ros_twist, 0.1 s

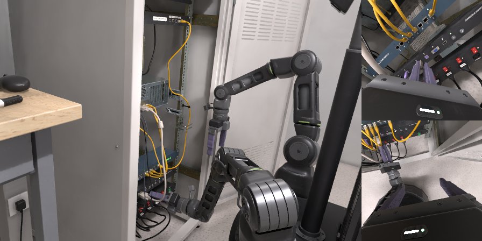R 427 -299 580, 0 0 -100, 0 -100 0, 110. L 625 -110 342, 99 6 -9, -4 -59 -81, 13. Camera -51 819 1111, 49 -81 -33, -84 -54 8

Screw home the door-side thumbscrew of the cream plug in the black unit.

right_twist: {linear: {x: 0.000, y: 0.000, z: 0.000}, angular: {x: 0.00, y: 0.00, z: 0.00}}
right_gripper: {position: 0.110}
left_twist: {linear: {x: 0.000, y: 0.000, z: 0.000}, angular: {x: 0.00, y: 0.00, z: 0.00}}
left_gripper: {position: 0.000}
